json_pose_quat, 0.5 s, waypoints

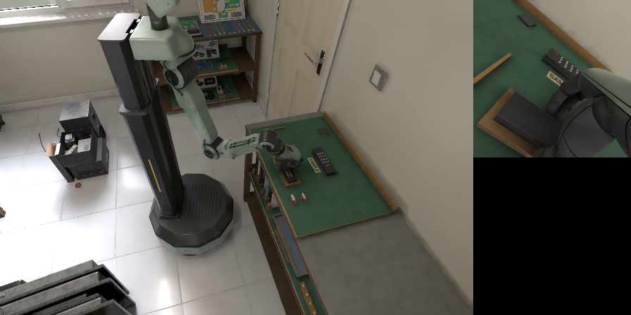R 558 -145 56, 0 0 -100, 96 29 0, 58, tips 19 17 149, 31 95 150, 8 95 150, -13 49 77. Camera 334 -1015 1087, -1 66 -75, 100 3 0
{"arm": {"position": [0.558, -0.145, 0.056], "rotation": [0.001, 0.596, 0.803, 0.000], "gripper": 0.058, "thumb": [0.019, 0.017, 0.149], "index": [0.031, 0.095, 0.150], "middle": [0.008, 0.095, 0.150], "ring": [-0.013, 0.049, 0.077]}}

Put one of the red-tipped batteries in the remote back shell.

{"arm": {"position": [0.558, -0.145, 0.086], "gripper": 0.070, "thumb": [0.019, 0.012, 0.149], "index": [0.031, 0.101, 0.150], "middle": [0.008, 0.101, 0.150], "ring": [-0.013, 0.049, 0.079]}}
